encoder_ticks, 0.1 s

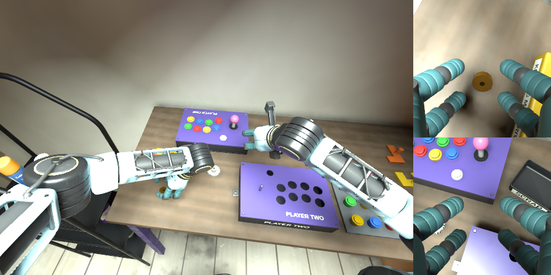R joints 17 49 -30 132 25 -81 136, 492 -210 218, 65 4 -76, 6 -100 0, 33, tips 19 -25 131, 19 24 131, -19 24 131, -19 -24 131. L joints 65 6 -102 73 55 -103 -95, 441 102 57, 7 58 -81, 97 13 18, 32, tips 18 24 131, 19 -24 131, -19 -24 131, -19 24 131. Torso joints 786. Base. Head -7 50. Camera 130 -11 682, 63 -8 -77, -12 -99 0
2237,2608,1708,3547,2329,1126,3596,33,19,-25,131,19,24,131,-19,24,131,-19,-24,131,2787,2114,883,2877,2675,881,973,32,18,24,131,19,-24,131,-19,-24,131,-19,24,131,786,0,0,2048,1970,2621

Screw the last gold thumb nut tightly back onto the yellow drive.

2237,2607,1708,3547,2329,1126,3596,33,19,-25,131,19,24,131,-19,24,132,-19,-24,131,2791,2058,832,2793,2684,881,766,32,18,24,131,19,-24,131,-19,-24,131,-19,24,132,786,0,0,2048,1970,2621
